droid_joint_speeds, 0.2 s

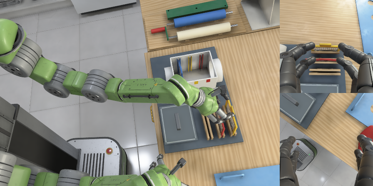R joints 7 9 80 40 131 158 162, 587 -183 158, 20 28 -94, 68 -73 -7, 126, tips 18 -74 147, 18 74 147, -18 74 147, -18 -74 147. L joints -17 36 52 27 12 -93 140, 779 50 167, 64 8 -76, 12 -99 0, 48, tips 18 32 146, 18 -32 147, -18 -32 146, -18 32 147. Torso joints 666. Base. Camera 622 -341 1064, -14 46 -88, 99 1 -16

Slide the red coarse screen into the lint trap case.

[0.00, 0.00, 0.00, 0.00, 0.00, 0.00, 0.00, 0.00, 0.000, 0.000, 0.000, 0.000, 0.000, 0.000, 0.000, 0.000, 0.000, 0.000, 0.000, 0.000, 0.02, -0.02, -0.04, 0.01, -0.02, 0.07, -0.03, 0.62, 0.000, 0.000, 0.000, 0.000, 0.000, 0.000, 0.000, 0.000, 0.000, 0.000, 0.000, 0.000, 0.000, 0.000, 0.000, 0.00]
